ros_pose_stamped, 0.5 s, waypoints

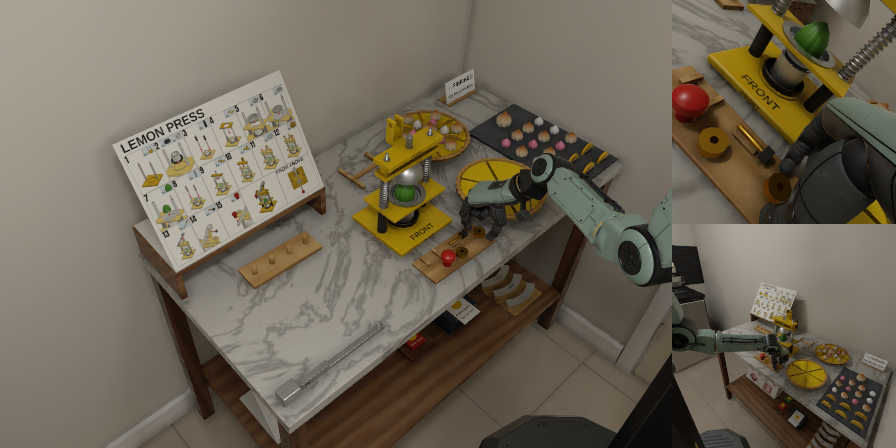R 284 -449 28, 0 0 -100, 82 -57 0, 23, tips 20 27 149, 20 85 150, 8 53 90, -14 48 80. Base. Camera 604 616 1116, 2 -70 -71, -100 -2 -1
pose: {position: {x: 0.2845, y: -0.4489, z: 0.0275}, orientation: {x: -0.887, y: -0.461, z: 0.002, w: 0.002}}
gripper: {position: 0.0231}
thumb: {thumb_x: 0.0198, thumb_y: 0.0267, thumb_z: 0.1487}
index: {index_x: 0.0195, index_y: 0.0852, index_z: 0.1501}
middle: {middle_x: 0.0084, middle_y: 0.0526, middle_z: 0.0898}
ring: {ring_x: -0.0136, ring_y: 0.0484, ring_z: 0.0799}
base: {forward: 0.0000, left: 0.0000, turn_left: 0.000}

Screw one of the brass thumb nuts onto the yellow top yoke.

pose: {position: {x: 0.2844, y: -0.4492, z: 0.0274}, orientation: {x: -0.887, y: -0.461, z: 0.002, w: 0.002}}
gripper: {position: 0.0000}
thumb: {thumb_x: 0.0199, thumb_y: 0.0382, thumb_z: 0.1487}
index: {index_x: 0.0207, index_y: 0.0749, index_z: 0.1501}
middle: {middle_x: 0.0083, middle_y: 0.0526, middle_z: 0.0900}
ring: {ring_x: -0.0136, ring_y: 0.0487, ring_z: 0.0797}
base: {forward: 0.0001, left: 0.0000, turn_left: 0.000}
